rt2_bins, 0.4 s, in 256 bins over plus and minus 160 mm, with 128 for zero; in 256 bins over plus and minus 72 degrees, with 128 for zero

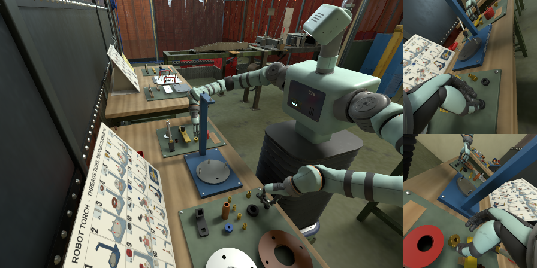R 518 -262 66, 0 0 -100, 33 94 0, 37, tips 13 14 104, 20 64 105, 5 64 105. L 391 232 34, 0 0 -100, -78 63 0, 10, tips 12 -29 105, 20 -51 106, 5 -51 105. Base. Camera 781 569 624, -28 -79 -55, -95 32 1

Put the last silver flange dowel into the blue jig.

0 128 128 128 128 128 128 138 128 128 128 128 128 128 128 128 128 128 128 128 128 128 128 255 128 125 127 128 132 128 128 130 128 128 128 128
